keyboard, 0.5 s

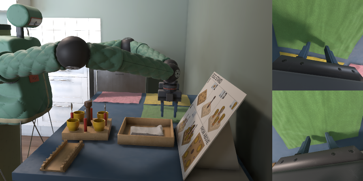R 165 391 1219, -1 100 -1, 99 1 -11, 50. L 187 391 1419, -1 100 0, -99 -1 10, 49. Base. Camera 419, 0 22 98, 100 -2 0

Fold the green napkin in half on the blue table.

R> f8 w1 L> f9 w2
